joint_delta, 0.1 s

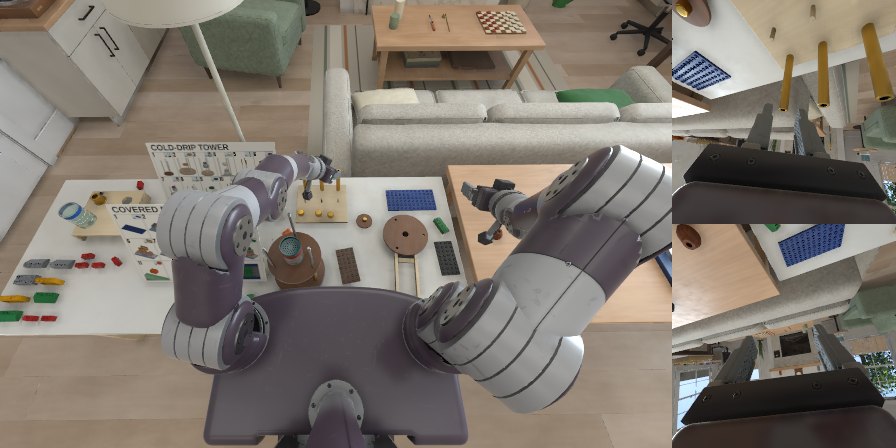R joints 42 -16 70 99 125 30 -151, 419 -390 1038, 75 -12 -65, 17 99 1, 80. L joints -12 43 75 18 64 18 -83, 615 12 869, 51 -39 -77, 61 80 0, 32. Torso joints 772. Base. Head 0 62. Camera 7 -1 1628, 47 0 -88, 0 -100 0

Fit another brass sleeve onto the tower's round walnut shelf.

R500501500499500500500500 L497538471491497498506500 B500500500
